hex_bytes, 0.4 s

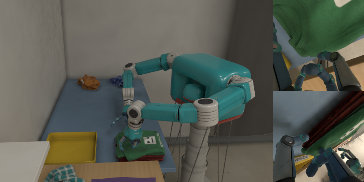R -12 716 1184, 7 66 -74, 8 -75 -66, 34, tips 0 -37 123, -17 0 79, 0 11 123, -98 0 106. L 3 691 962, -9 99 10, 93 4 36, 36, tips 0 6 120, 99 0 106, 0 -43 123, 17 0 79. Base. Camera 786, 2 38 92, 100 -4 0

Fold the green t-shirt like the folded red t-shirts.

7FD7FC8537E67F77F6BB780080080080080080080080080080080080080B8078A08477A19F3B6F800800800800800800800800800800800800800800800
